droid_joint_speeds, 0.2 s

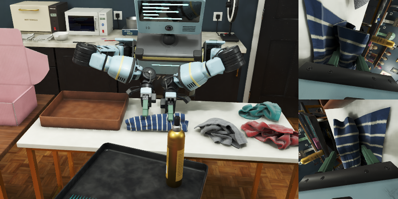R joints 143 28 -111 129 43 -82 18, 534 -83 848, 77 4 -64, -64 -3 -77, 74. L joints 145 10 -118 122 38 -91 36, 541 28 839, 88 5 -48, 48 2 88, 41. Torso joints 262. Base. Camera 1674 38 1477, -90 -8 -43, -9 100 1

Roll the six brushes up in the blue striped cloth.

[0.07, 0.07, 0.17, -0.13, 0.58, 0.17, -0.30, 0.26, 0.00, 0.00, 0.00, 0.00, 0.00, 0.00, 0.00, 0.64, 0.000, 0.000, 0.000, 0.00]
